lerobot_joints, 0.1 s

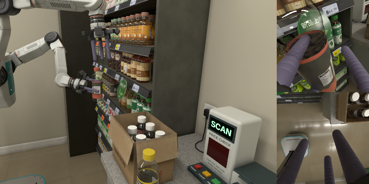R joints 165 9 -19 76 144 97 85, 584 -478 429, 9 -10 -99, 70 -70 13, 58. L joints 121 -1 57 109 -146 -72 148, 627 -231 210, 85 -50 -18, -51 -86 0, 74. Torso joints 734. Camera 349 -1396 523, 41 87 -27, 91 -42 3
{"right_j1.pos": 165.5, "right_j2.pos": 9.3, "right_j3.pos": -19.3, "right_j4.pos": 75.6, "right_j5.pos": 143.7, "right_j6.pos": 96.5, "right_j7.pos": 85.4, "right_grip.pos": 50, "left_j1.pos": 120.8, "left_j2.pos": -1.0, "left_j3.pos": 56.5, "left_j4.pos": 108.9, "left_j5.pos": -145.8, "left_j6.pos": -72.1, "left_j7.pos": 148.3, "left_grip.pos": 64, "t1.pos": 734.4}

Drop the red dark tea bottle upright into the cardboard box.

{"right_j1.pos": 163.8, "right_j2.pos": 7.0, "right_j3.pos": -17.2, "right_j4.pos": 71.6, "right_j5.pos": 143.0, "right_j6.pos": 105.9, "right_j7.pos": 83.0, "right_grip.pos": 50, "left_j1.pos": 122.5, "left_j2.pos": -4.0, "left_j3.pos": 58.5, "left_j4.pos": 104.8, "left_j5.pos": -147.8, "left_j6.pos": -64.2, "left_j7.pos": 145.0, "left_grip.pos": 57, "t1.pos": 733.2}
